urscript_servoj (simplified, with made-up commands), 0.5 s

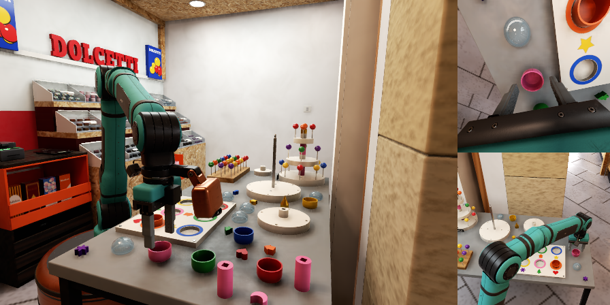R joints 18 15 95 0 71 -38, 753 -225 834, -1 0 -100, -34 94 1, 64. Camera 1222 -545 1101, -64 75 -15, 76 65 1
servoj([0.3149, 0.2562, 1.6575, 0.0015, 1.2317, -0.6642])
rq_move(107)

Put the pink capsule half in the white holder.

servoj([0.3166, 0.2668, 1.6675, 0.0003, 1.2071, -0.6660])
